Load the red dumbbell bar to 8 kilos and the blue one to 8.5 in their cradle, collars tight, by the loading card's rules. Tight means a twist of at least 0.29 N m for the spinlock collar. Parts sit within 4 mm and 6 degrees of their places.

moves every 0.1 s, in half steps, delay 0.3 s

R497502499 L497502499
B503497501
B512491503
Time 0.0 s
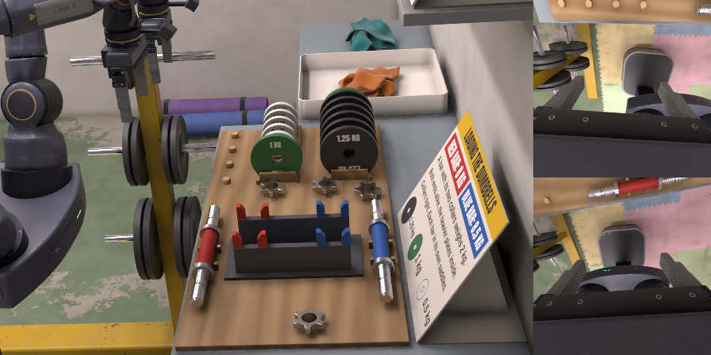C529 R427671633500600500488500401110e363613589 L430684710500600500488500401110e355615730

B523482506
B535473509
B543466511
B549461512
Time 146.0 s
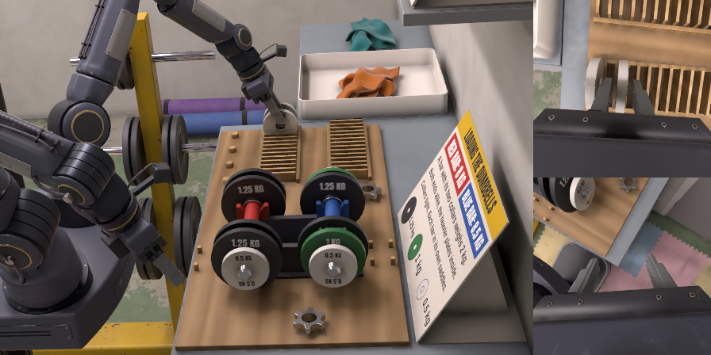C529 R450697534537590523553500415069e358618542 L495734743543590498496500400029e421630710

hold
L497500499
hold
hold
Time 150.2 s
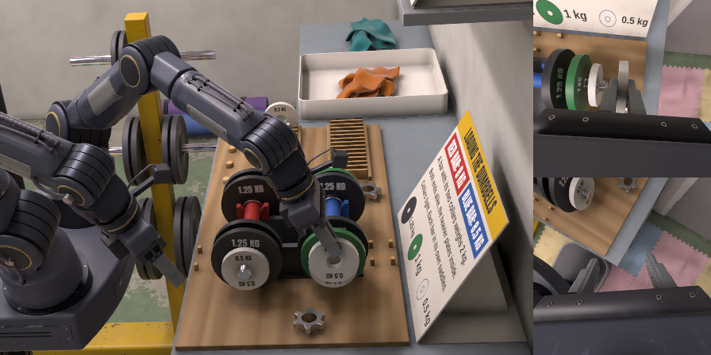C529 R450697534537590523553500415069e358618542 L518715563543590498495500400013e439645620

hold
hold
hold
L499498503
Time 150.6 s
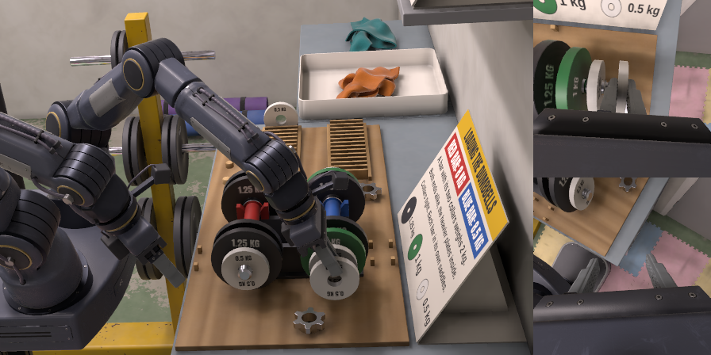C529 R450697534537590524553501415069e358618542 L518724566543590498495500400013e440647620

hold
L496498506
L495496512499500498500
L495496518
L498496523
L499498525
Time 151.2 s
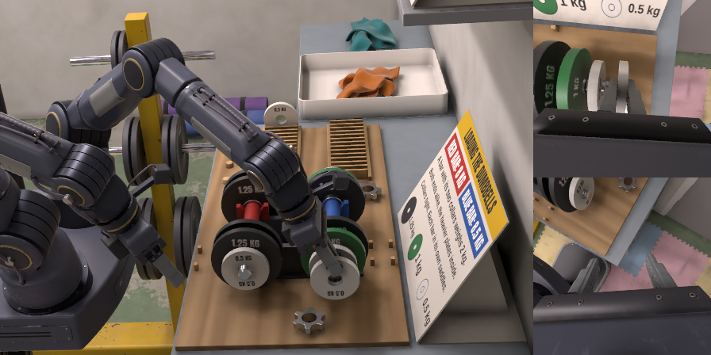C529 R450697534537590524553501415069e358618542 L518724566543590498495500400013e440646620

L500498527
L500502522500500500510
L498502514500500500506
hold
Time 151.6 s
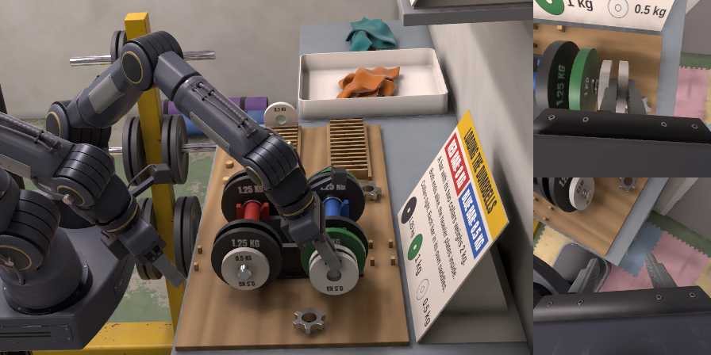C529 R450697534537590524553501415069e358618542 L518724570544590497495500400013e440644623

hold
hold
hold
hold
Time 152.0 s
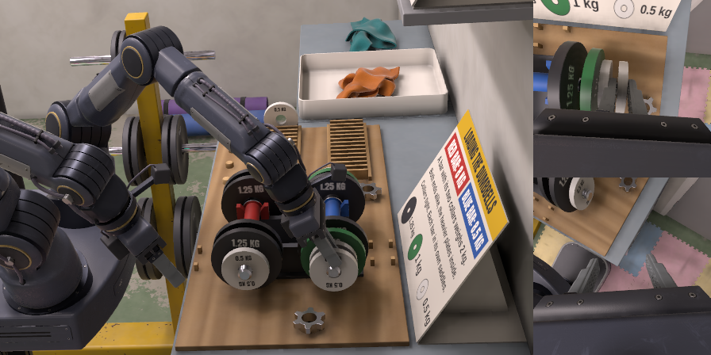C529 R450697534537590524553501415069e358618542 L518724573544590497495500400022e440642624

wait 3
L497500504
hold
hold
L499502503
hold
L499498503
